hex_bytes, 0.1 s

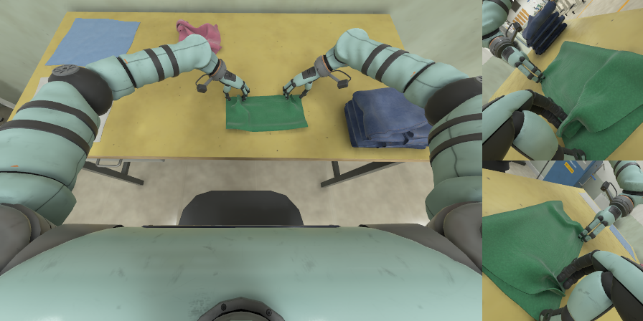R 203 506 430, -3 100 0, -100 -3 -3, 40, tips 13 13 104, 18 66 105, 3 66 105. L -19 507 422, 3 100 0, -100 4 -2, 41, tips 13 -12 104, 18 -66 105, 3 -66 105. Base. Head 0 63. Camera 1324, 0 95 32, 100 0 0

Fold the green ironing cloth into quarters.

7FB7B67FC8008008007FF8008008008008008008008008007FD83B7FF8008008007E6800800800800800800800800800800800800800800
